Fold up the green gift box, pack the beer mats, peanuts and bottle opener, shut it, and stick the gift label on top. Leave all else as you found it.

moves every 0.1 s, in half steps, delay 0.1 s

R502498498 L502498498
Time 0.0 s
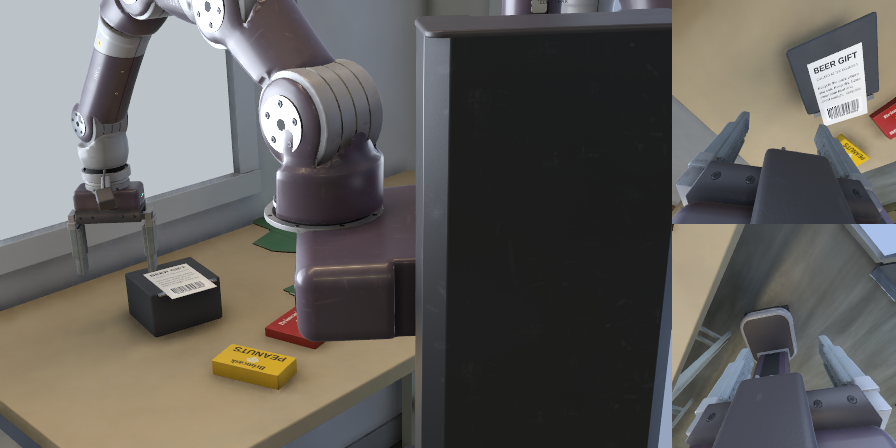C520 R581636542500600500600500504094e582508537 L414633558500600500600500504094e446522525

R514496505 L520498495
R531494514 L551498491
R551492523 L583496485
R566488532 L609496483
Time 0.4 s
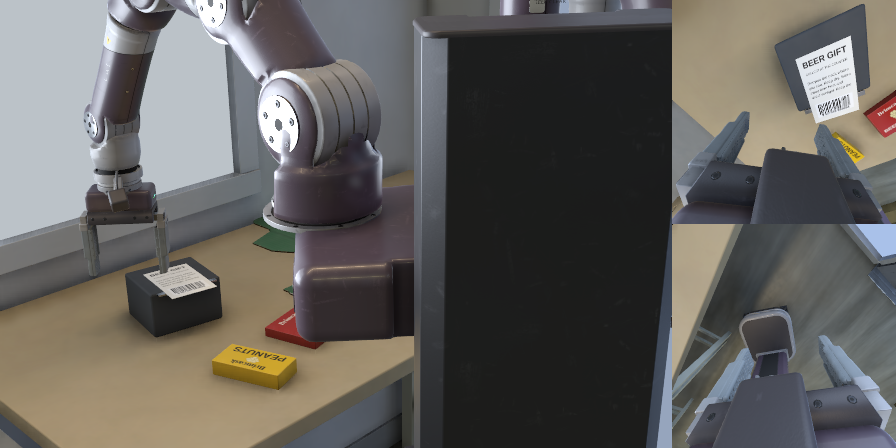C520 R586635544500600499600500504094e585508537 L421633557500600500600500504094e449520525

R566488532 L619498479
R556490527 L622500477
R535492518 L619500479
R514494507 L621500479
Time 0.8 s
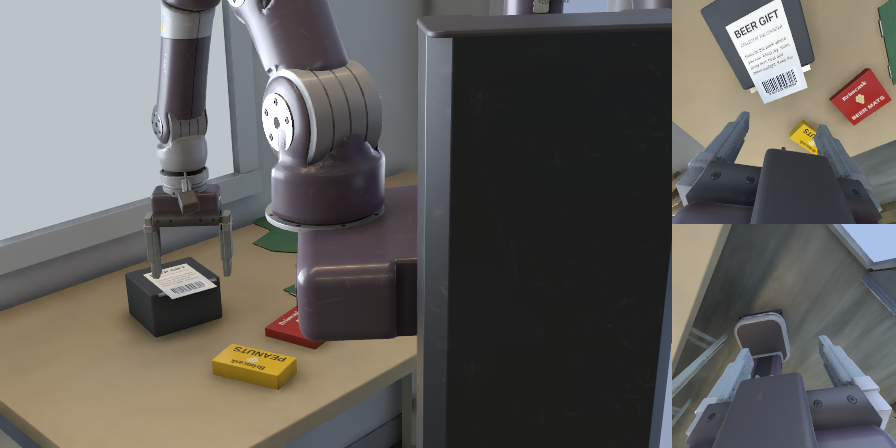C520 R598633551500600499600500504094e596507537 L446633553499600500600501504094e461513527

L622500477
L619498479
R502500498 L607498480
L589500483
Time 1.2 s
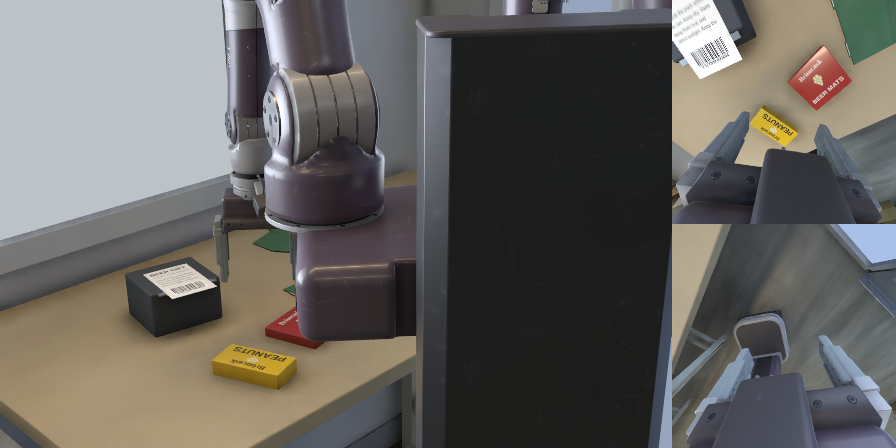C520 R599633551500600499600500504094e597507537 L471633548499600500600501504094e476508528

L559500490
R498498498 L524498495
hold
L500500498
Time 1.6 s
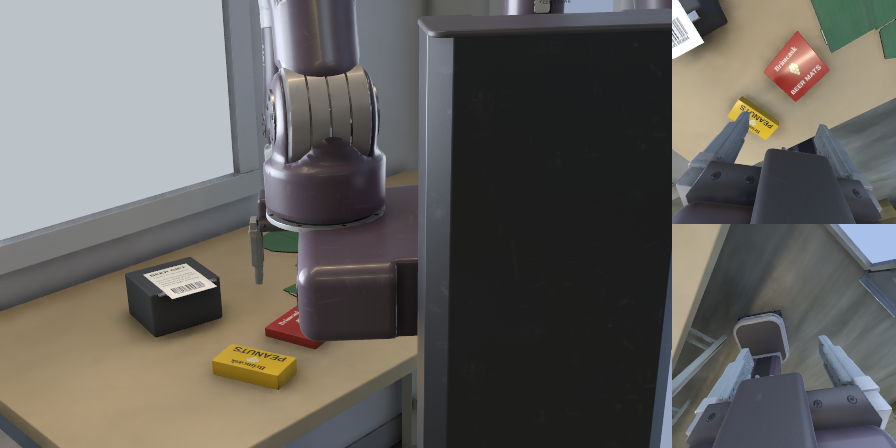C520 R599633551500600499600500504094e597507537 L482633546500600500600500504094e485507529

hold
hold
hold
R500498496 L502496498
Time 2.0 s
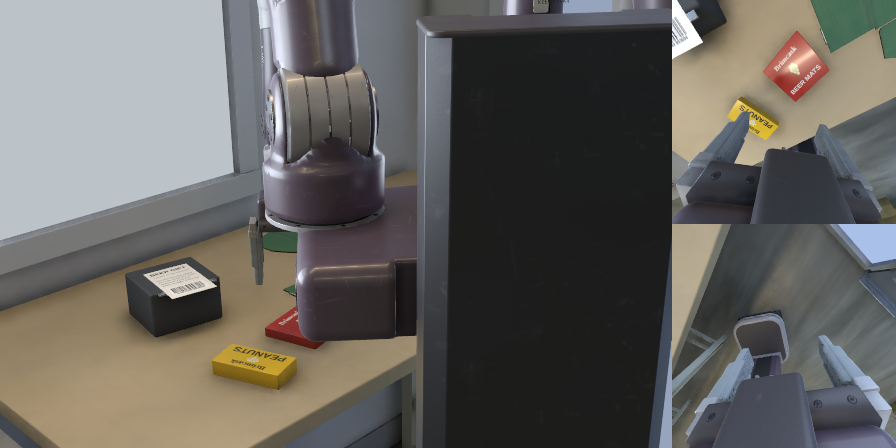C520 R599633551500600499600500504094e597507537 L482633546500600500600500504094e485507529

hold
L500498498
hold
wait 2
B502496505
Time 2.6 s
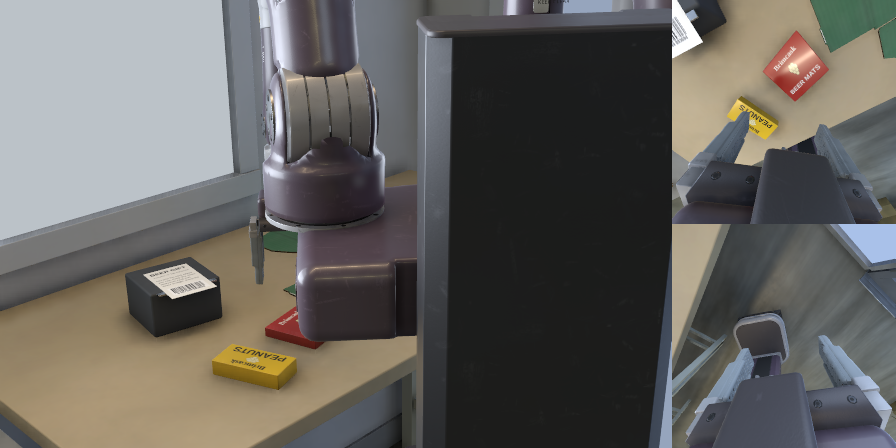C520 R599633551500600499600500504094e597507537 L482633546500600500600500504094e485507529

B507489512
B512481520
B516474527
B519467534
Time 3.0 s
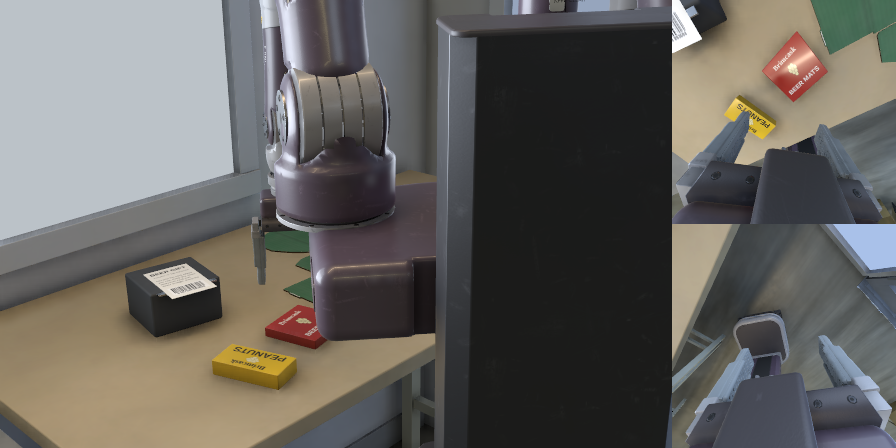C520 R600633557500600500600500508094e599507542 L483633547500600500600500509094e487507530

B523461540
B527456546
B531452551
B534448556
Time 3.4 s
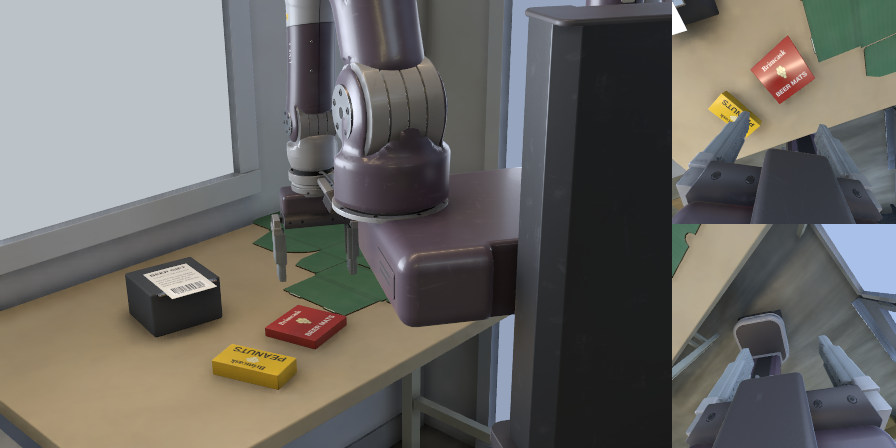C520 R605633575500600500598500521094e605507558 L490632551500600500598500521094e495507534

B535445559
B537442562
B538441563
B538442563
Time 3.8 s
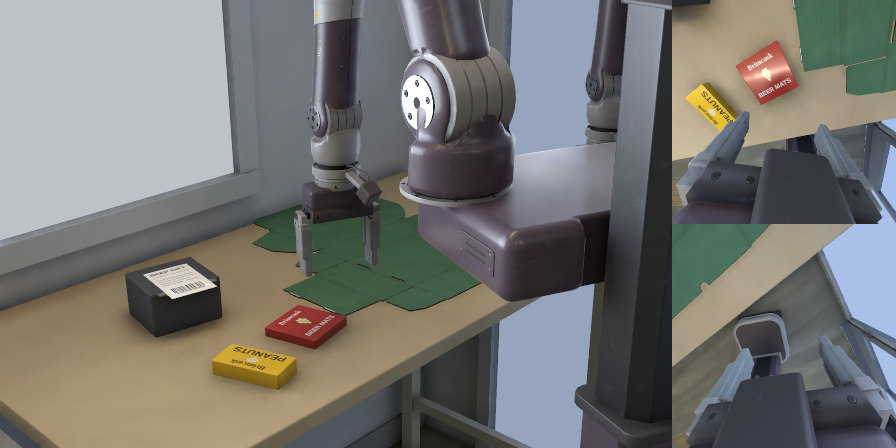C520 R607633602500600500592500538094e610507585 L499632557500600500592500539094e506507541

B538442563
B536444561
B535446558
B533449555
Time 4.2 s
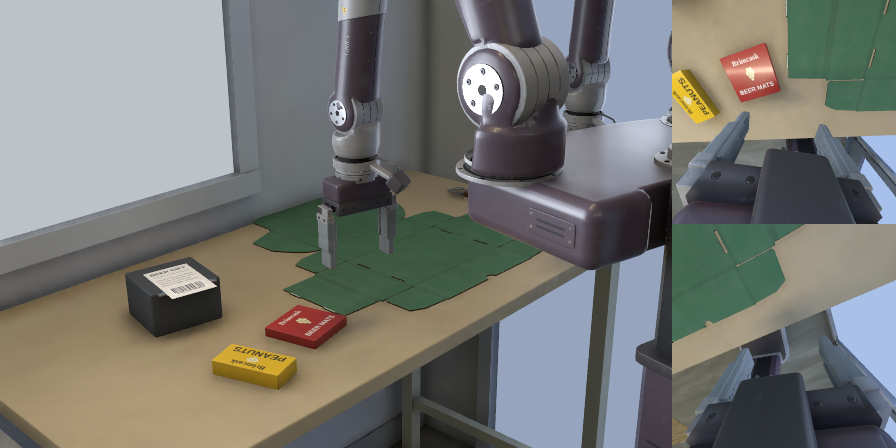C520 R604633630500600499584500555094e609507614 L506633566500600500583500555094e516507551

B529453550
B526457545
B523463539
B519470532
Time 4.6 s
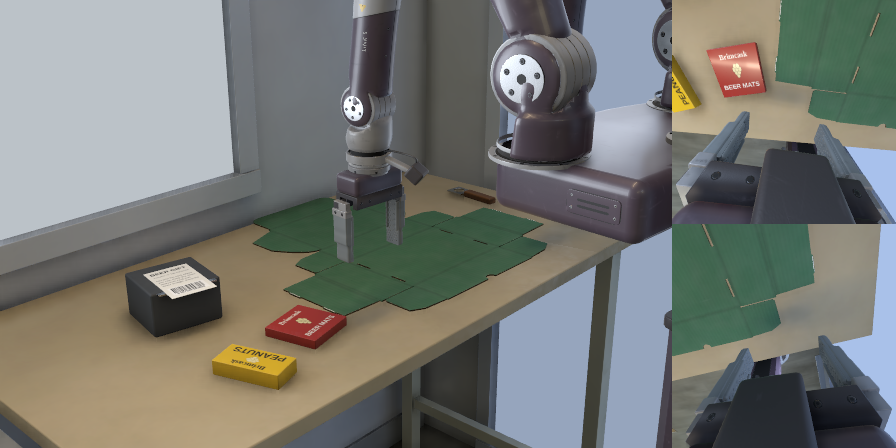C520 R598633651500600499575500567094e605507637 L510632573500600500574500567094e523507560

B514477525
B510483517
B505490510
hold
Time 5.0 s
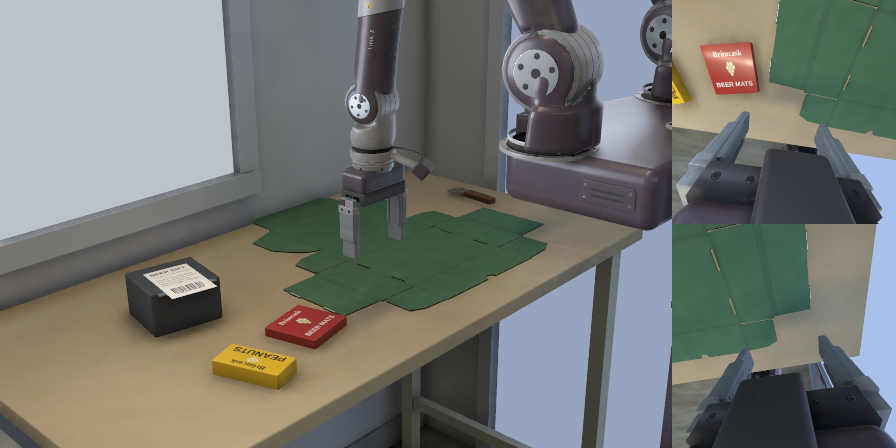C520 R593633660500600499570500572094e602506648 L511633576500600500570500572094e526507566

hold
hold
hold
hold
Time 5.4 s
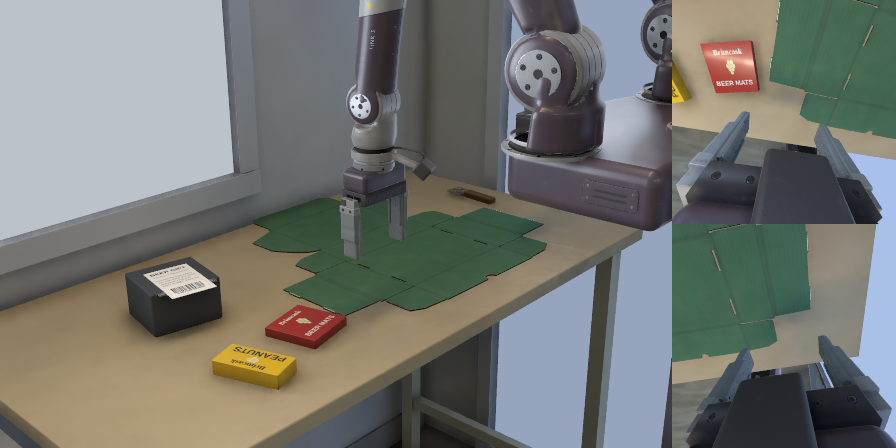C520 R593633660500600500570500572094e602507649 L512633576500600500569500572094e526507566

hold
R502498500
hold
hold
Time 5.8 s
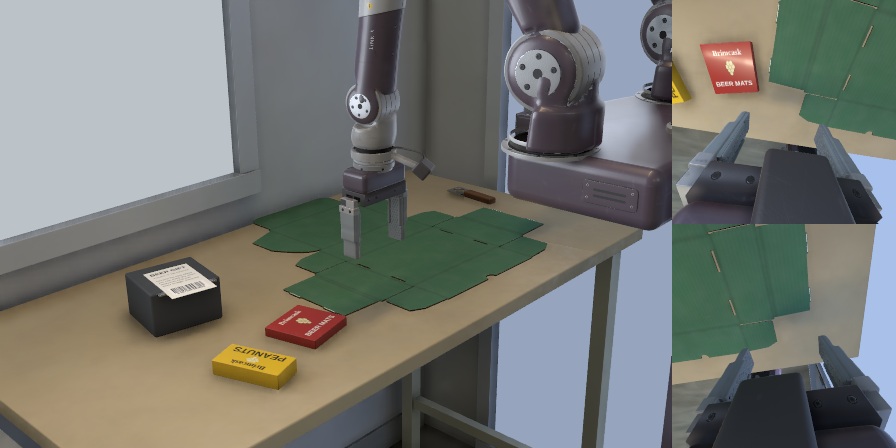C520 R593633661500600500570500572094e602507649 L512633576500600500569500572094e526507566

hold
R504530496500500500460 L508528504500502500460
R506562492500502500460 L513562511500502500460
R507588488500504500460 L515590517500502500460
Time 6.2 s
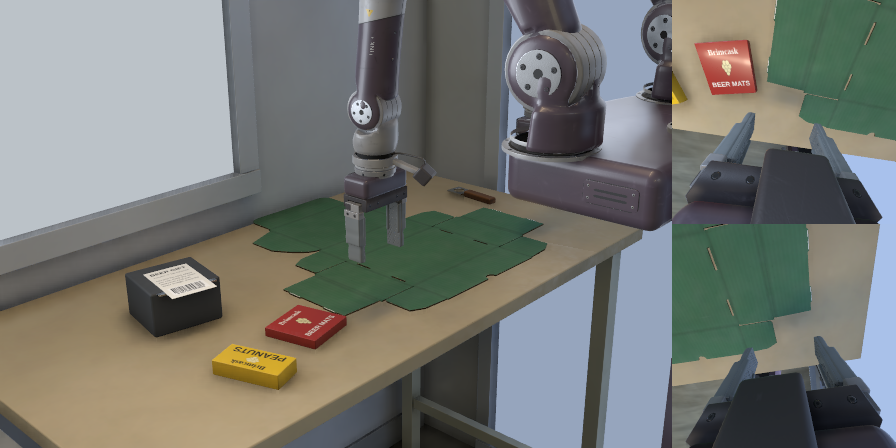C520 R594637660501600499570500572067e601509650 L513637577500600500570500572064e525509567

R507602486502504500460 L519602519500504500460
R505594488502502502460 L517594513500502502461
R500574492502500502485 L512574507502502502500
R500546494 L506548502
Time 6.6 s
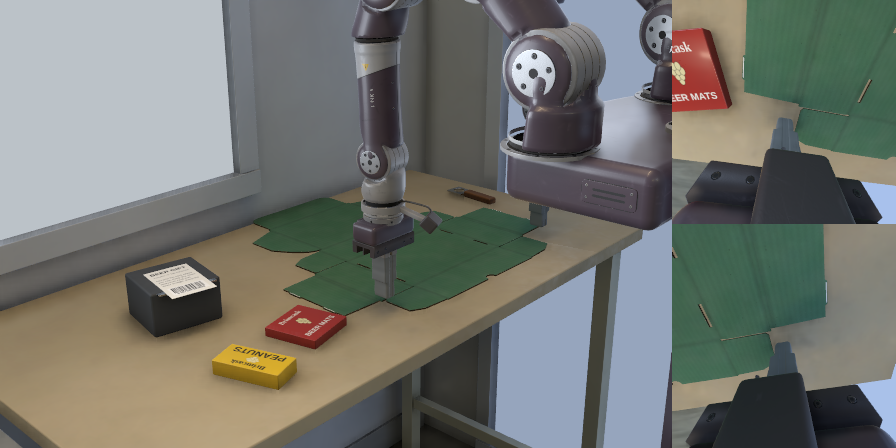C520 R595658658500600499571500570000e595528657 L516658580500600499571500571000e520528577

R502524496 L502526500
R502510498 L500510498
Re507508486
Re509506487 Le496504500
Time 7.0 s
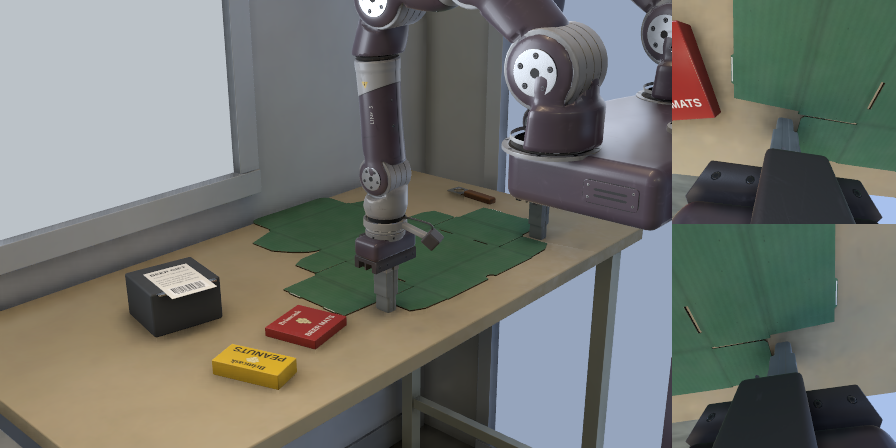C520 R595662657500600500571500570000e594535659 L516662581500600500571500570000e519535578

hold
L502504498
hold
R500504498
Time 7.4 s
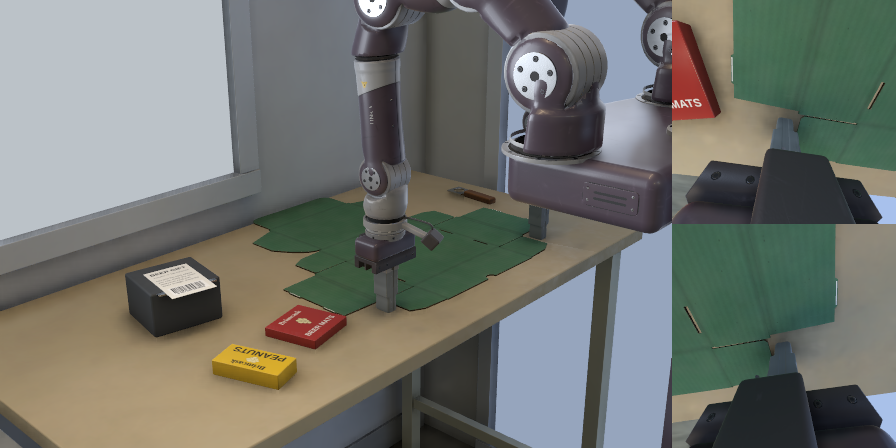C520 R595662657500600500571500570000e595535657 L516662581500600500571500570000e519535578

R492502492 L510502507
R487500485 L519500513
R489498487 L515500511
L506498504
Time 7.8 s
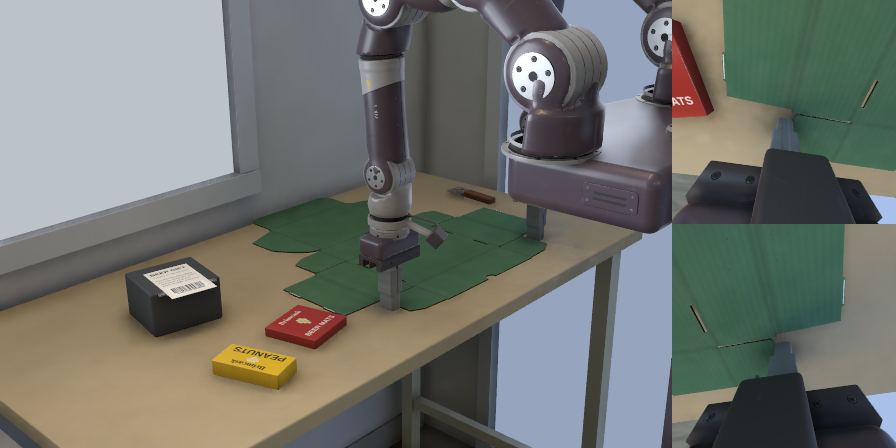C520 R593662656500600500571500570000e593535655 L518662583500600500571500570000e521535580

R498488496 L504490502
R496478494 L506478502
R495468490 L510466505
R493460488 L511460509
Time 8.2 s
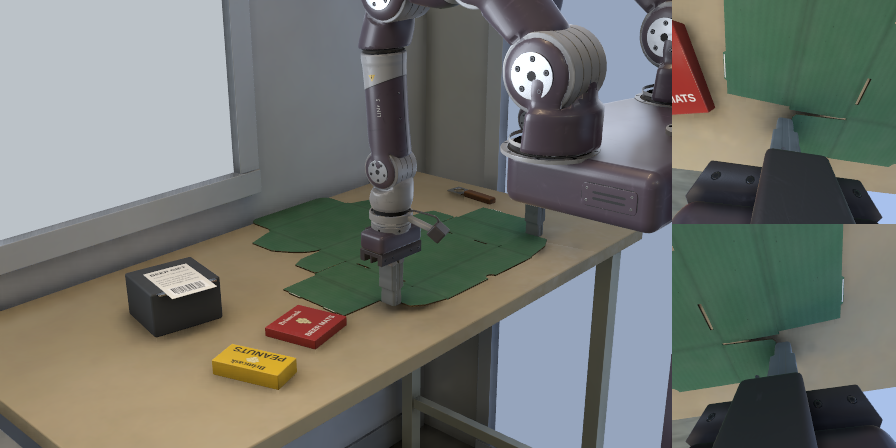C520 R592659656501600501571499570000e593532654 L518659583499600500571501570000e522533580

R487454483 L517456513
R485460481 L517460513
R502496500e499484488 L500496496e485496509
R521534519e512534533 L481534479
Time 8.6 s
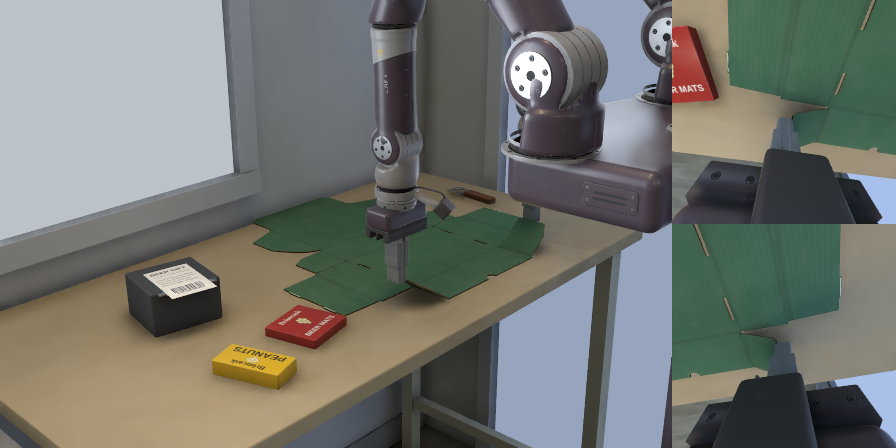C520 R590651653500600501571499570000e592524650 L521651585500600500571500570000e526524580

R519552521 L481552481
R510548509 L492548492
R500522496500500500500 L504524500
R495498490 L510500503
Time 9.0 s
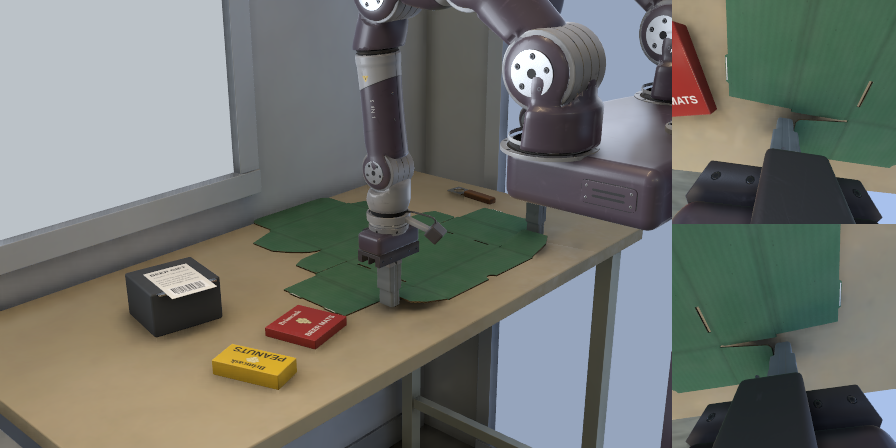C520 R593661656500600500571500570000e594533656 L518661582500600500571500570000e519533581

R495482490 L510482505
R494474492 L508474506
R489464485 L513464513
R481456479 L521454519
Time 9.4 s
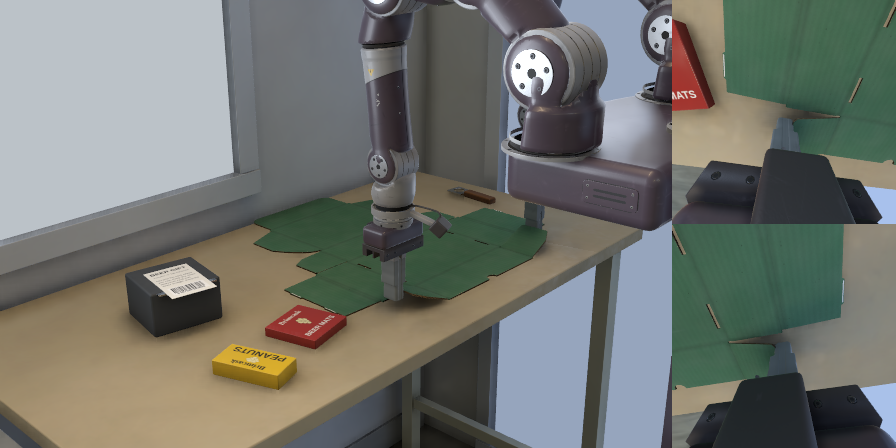C520 R591657655500600500571500570000e592531654 L520657584500600500571500570000e521531582

R474456472 L527456526
R468462464 L534462532
R459470455 L544470541
R451480449 L549480549
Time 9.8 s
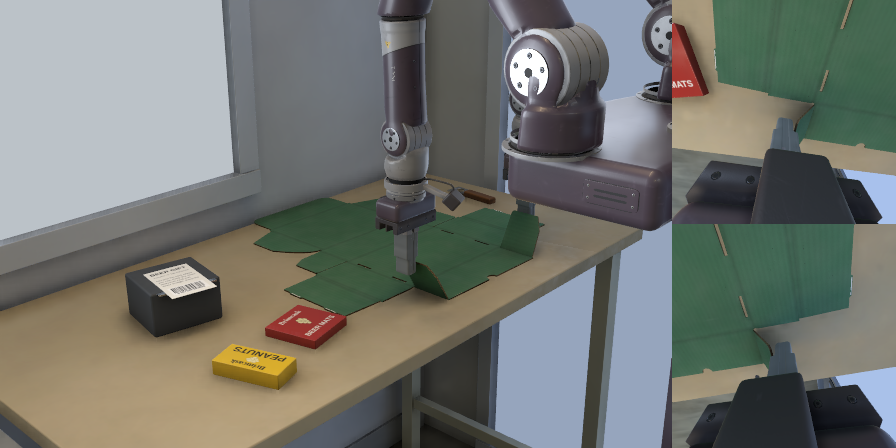C520 R585649648500600500571499570000e589522646 L526648590500600500571500570000e529522584

R447496447 L551496551
R449514447 L551514551
R453532453e484514471 L547532549e533532558
R458544459 L540544542e527544554
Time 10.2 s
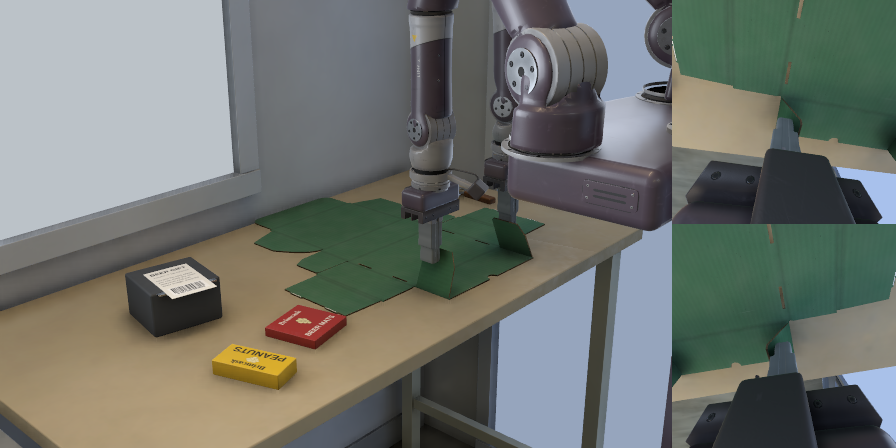C520 R575650637501600500571499570000e580521635 L537650601500600500571500570000e539521592

R468550472 L528552532e520552535
R479550481e454548497 L517550519e509532513
R489530491e464530506 L508530508
R494514496 L502514502
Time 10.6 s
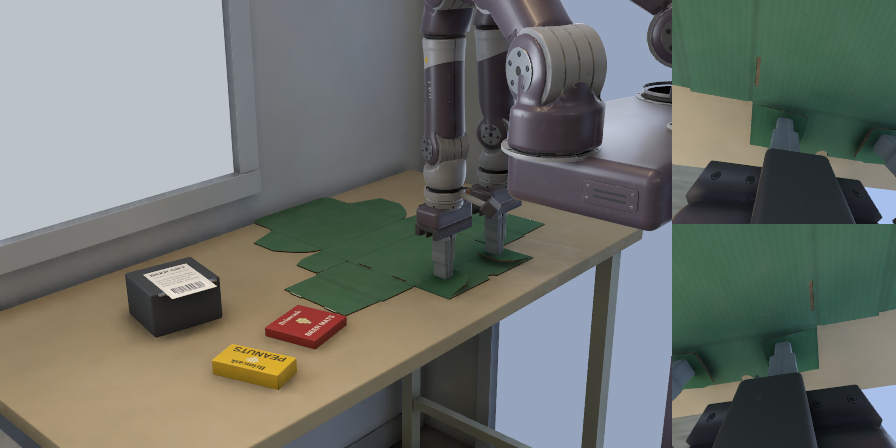C520 R569660632501600500571499570000e572532630 L542660606500600500571500570000e544532601

hold
R500504502 L498504498500500500500
R515474517 L483474483
R532438538 L464438466
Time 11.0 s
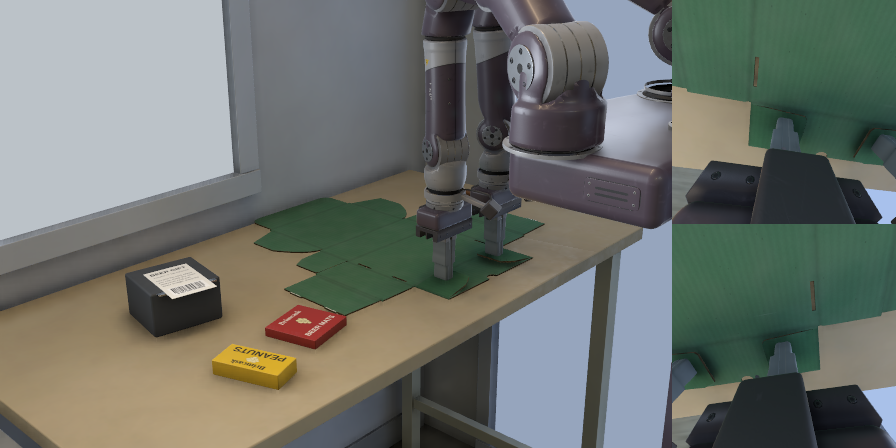C520 R569659632500600500571500570000e571532631 L542659606500600500571500570000e544533601

R539418554 L446418459
R538416564 L436416460
R525426580e566438540 L419426473e460440433
R504442594e556460539 L404442494e459462443
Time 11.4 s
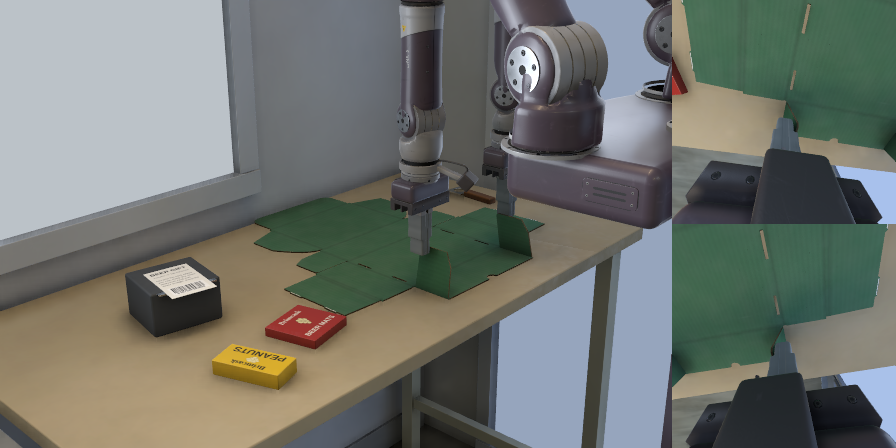C520 R576643645500600500571500570000e582517639 L529643599500600501571500570000e537518591

R478470607e533492544 L393470520e456494469
R457494614 L387494541
R449508613 L387508551
R447512613 L389512551
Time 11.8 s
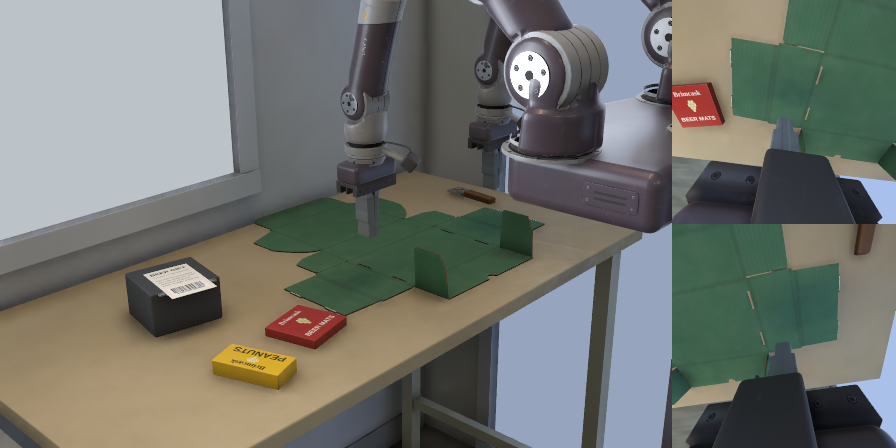C520 R570638668500600499571500570000e590515648 L506638605500600500571500570000e527516583

R449524607 L395526548
R454540597 L403542544
R461560582 L418560539
R468572566 L434572532
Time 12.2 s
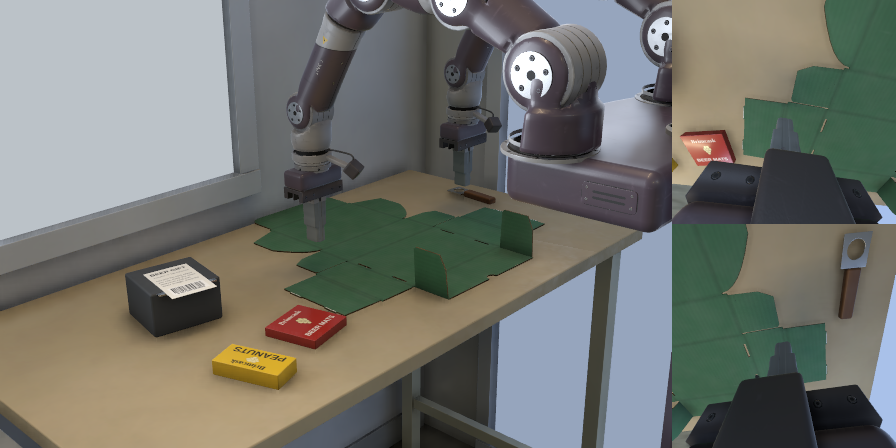C520 R560646690501600499571500570000e587529658 L484646616501600499571500570000e517530586

R480574537 L463576520
R491566511 L489568509
R498546500 L500546502
R500524498 L502524498
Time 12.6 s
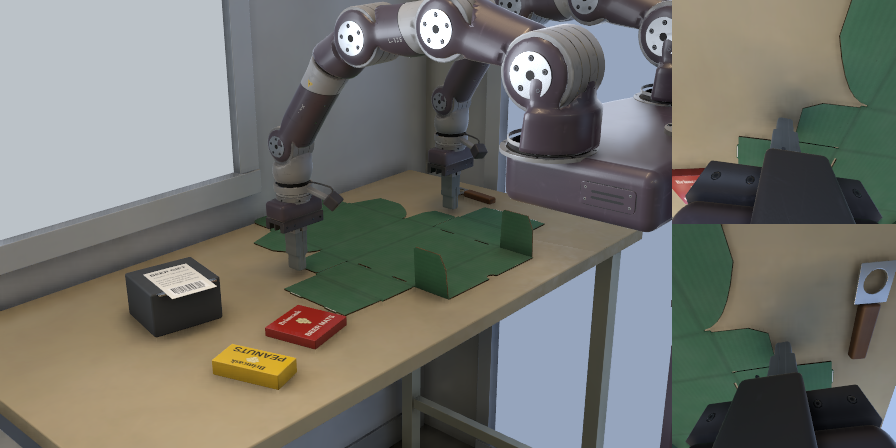C520 R556661697501600499571500570000e585548663 L478661620500600499571500570000e512550588

R502508498 L502510498
L502504498
hold
hold
R497502490 L512502507
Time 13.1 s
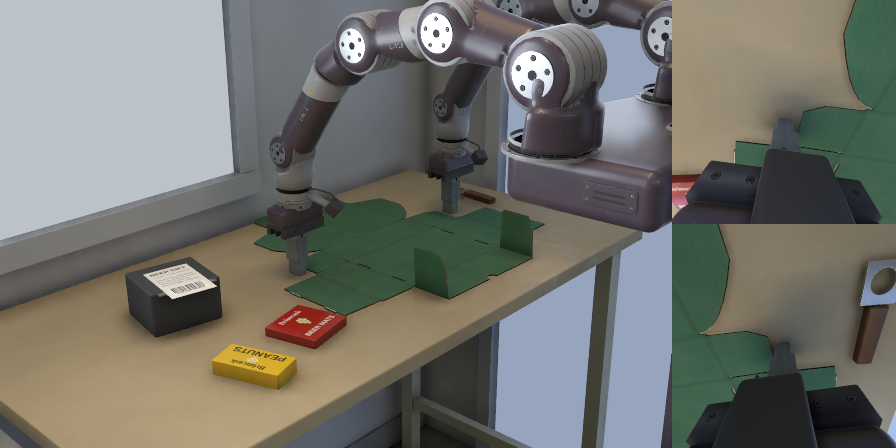C520 R556663697500600500571500570000e585551663 L478662620500600500571500570000e512553588

R493500484 L521498515
R495500486 L519498513
R498498492 L508496504
R498490494 L504488500
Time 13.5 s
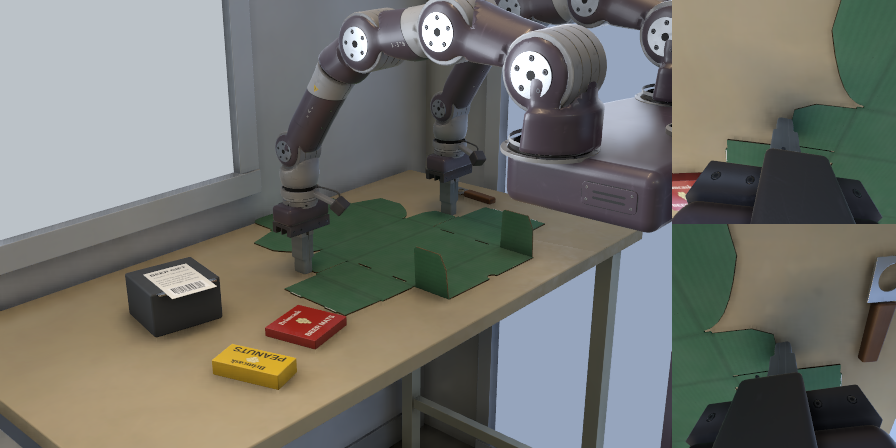C520 R555663695500600500571500570000e584551662 L480662622500600500571500570000e514552590

R496478492 L506478502
R495466490 L510466505
R491458487 L513458509
R487454481 L519454513
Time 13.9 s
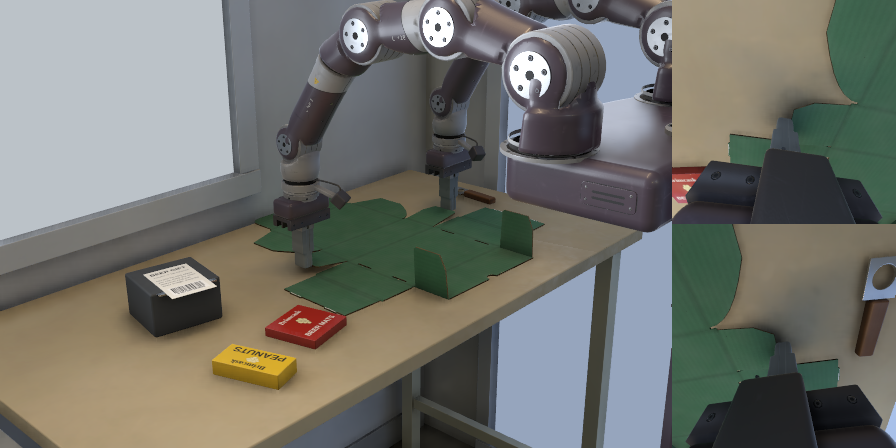C520 R554659695501600501571499570000e583547661 L480658622499600499571501570000e514548590

R485460481 L519460515
R502496498 L502496500
R519536517 L483534481
R519552519 L481552481
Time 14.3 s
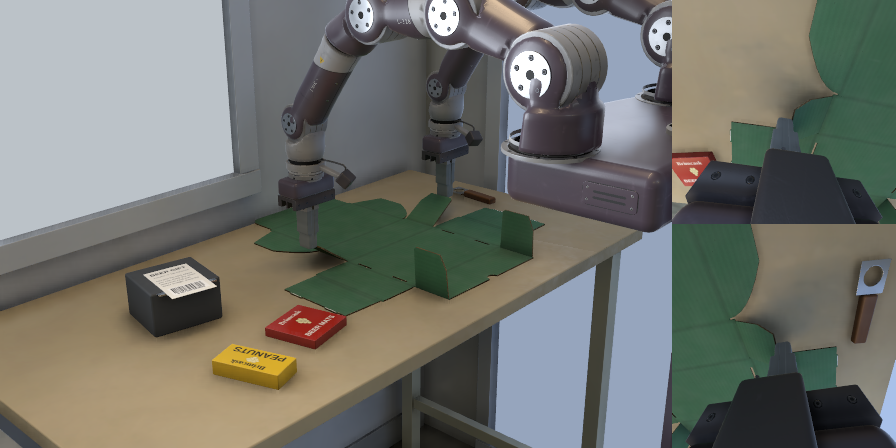C520 R553652693501600501571499570000e583541659 L482652624499600500571501570000e516543590

R510546509 L491548489
R502524496 L504524498
R495500490 L510498505
R495482490 L510482507
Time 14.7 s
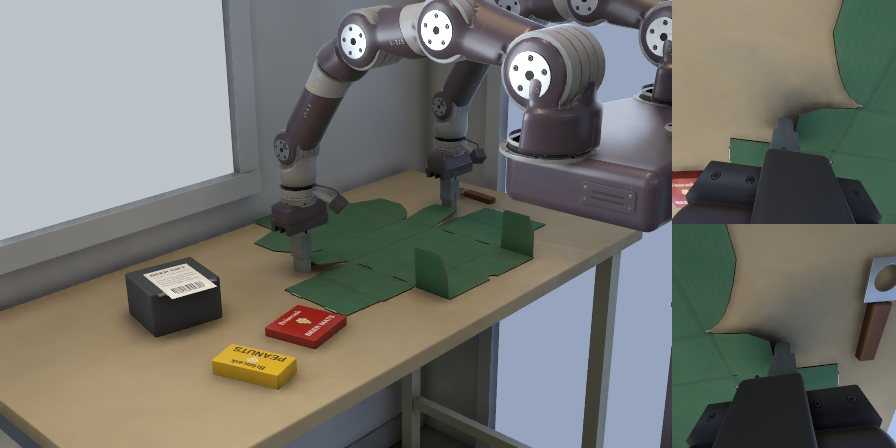C520 R555662695500600500571500570000e584550662 L480662622500600500571500570000e513551589

R495472490 L510474507
R489462485 L513464511
R481456479 L521454517
R474456470 L529454526
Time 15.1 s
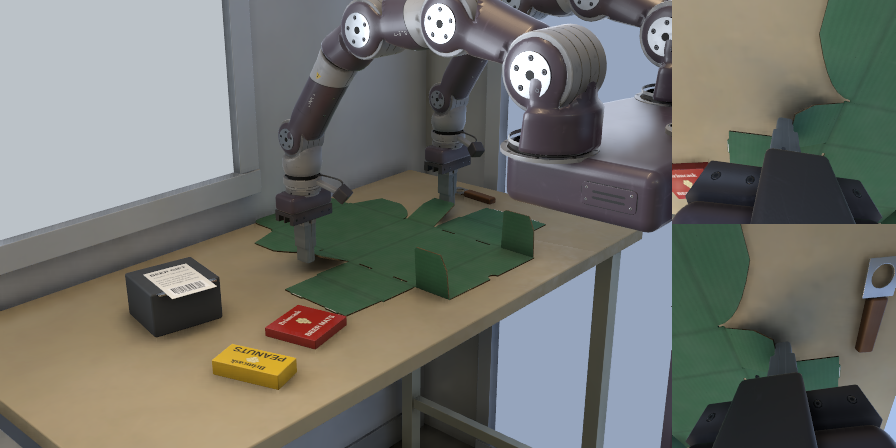C520 R553657693500600500571500570000e583545660 L482656623500600500571500570000e515546590

R468460464 L536460532
R457470453 L546470543
R449482447 L551482549
R447496447 L553496551
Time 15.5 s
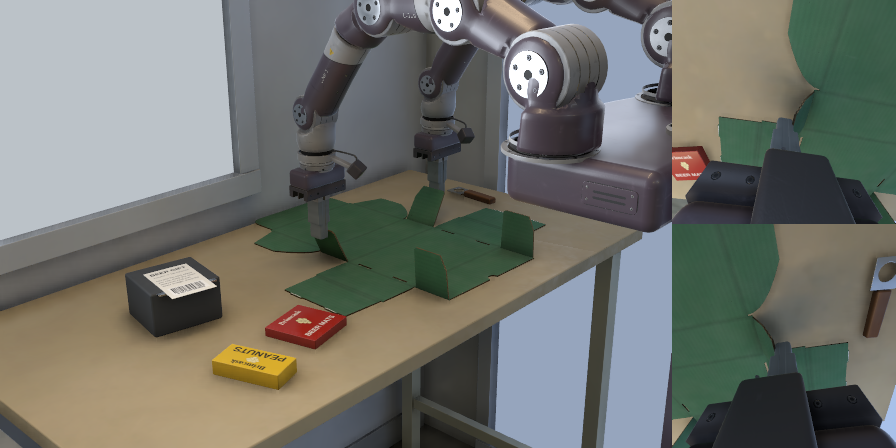C520 R546648686500600500571500570000e579538655 L489648630500600500571500570000e520539594

R451512447 L553514549
R457532451 L547532545
R462546458 L542546539
R472554470 L530554528
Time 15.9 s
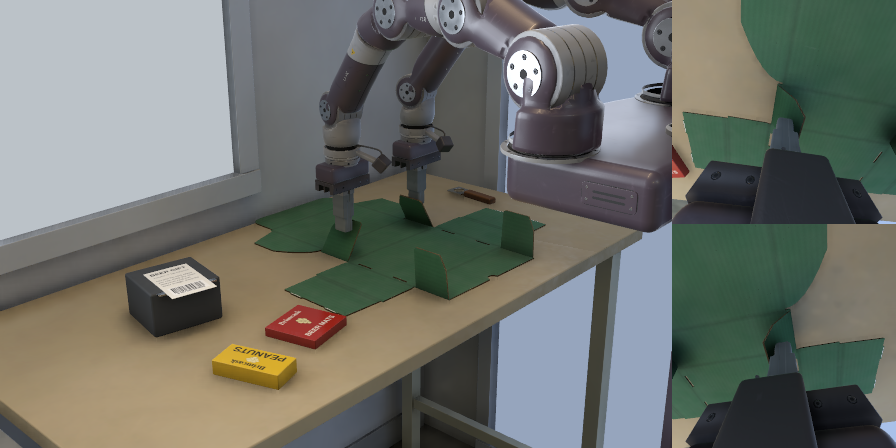C520 R535651676501600500571499570000e573541648 L500651641500600500571501570000e527544600

R483552481 L519552517
R493532490 L510532507
R498512496 L504512500
hold
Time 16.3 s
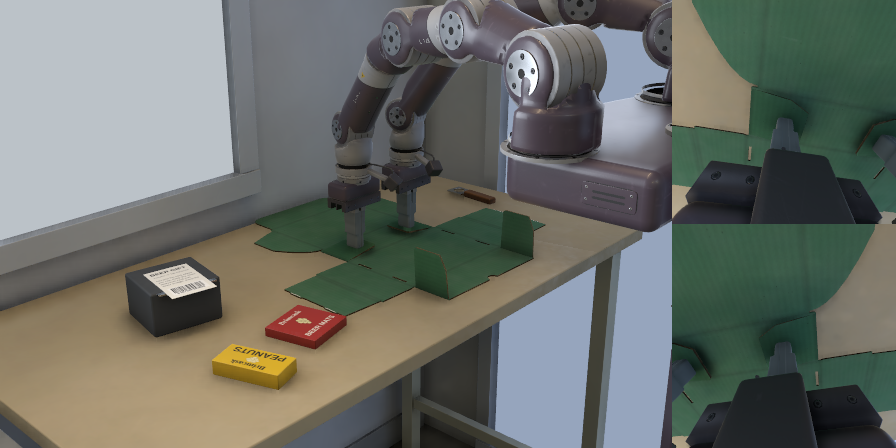C520 R531660672501600500571499570000e570551646 L504660646500600500571501570000e530553603

R502504498 L500504496
R519472513 L485472479
R542434531 L468434458
R562408538 L462408438
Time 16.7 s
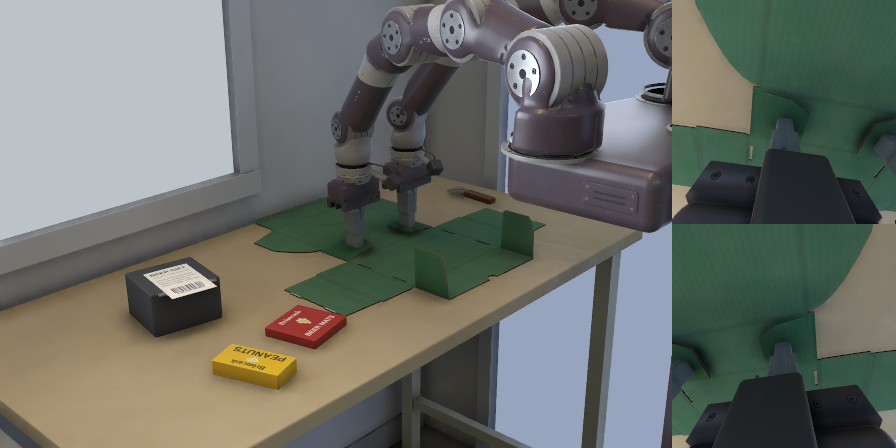C520 R532659673501600500571500570000e571549646 L503658644500600500571500570000e529551602

R578408537 L465406420
R596426540 L462424404
R610452543 L458452391
R620482543 L457482381
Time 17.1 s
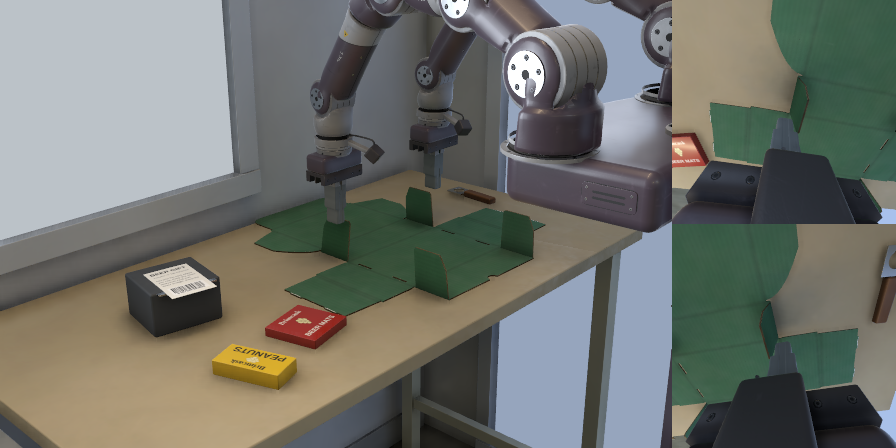C520 R548641681499600500571500570000e581529651 L494641629500600501571500570000e523530592

R624506542 L459506377
R626522538 L463524376
R622536533 L469538378
R607558520 L480558393
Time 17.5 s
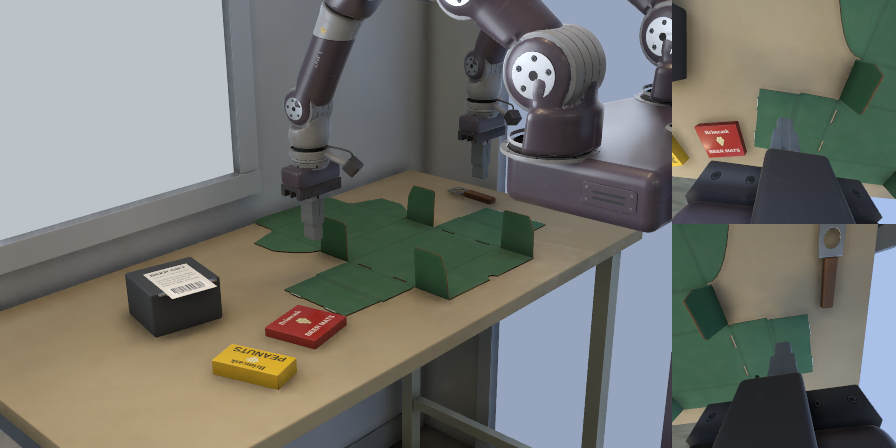C520 R573641690499600500571501570000e595524660 L485641603500600501571499570000e515525579

R586576509 L491576413
R550578501 L499578450
R520572495 L503572480
R506550496 L502550494
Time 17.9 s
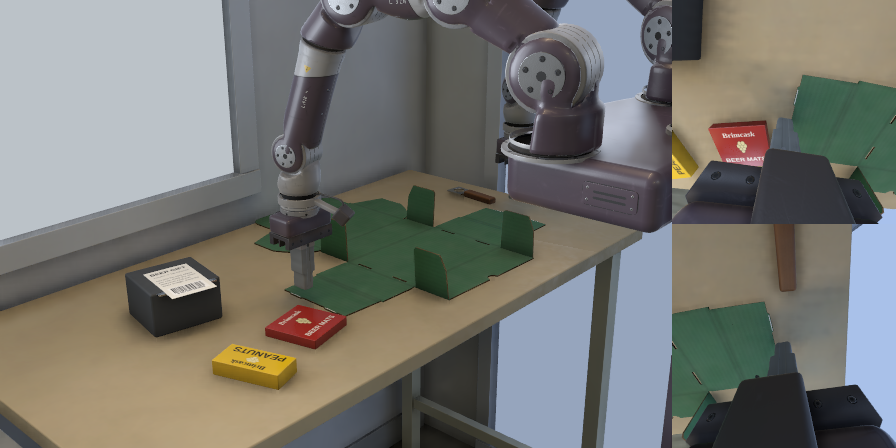C520 R591656692500600499571501570000e603534668 L482656586500600500571500570000e507534571

R502524498 L502524498
R502508498 L502508496
hold
hold
